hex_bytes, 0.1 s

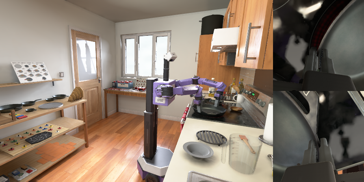R 591 432 1310, 23 96 16, -79 28 -54, 9. L 831 432 1475, -23 96 -15, -79 -27 -55, 9. Base. Camera 574, 0 19 98, 100 0 0

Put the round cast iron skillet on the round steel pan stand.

8038007F3800800800FFF8008027F9800800800FFF800800800
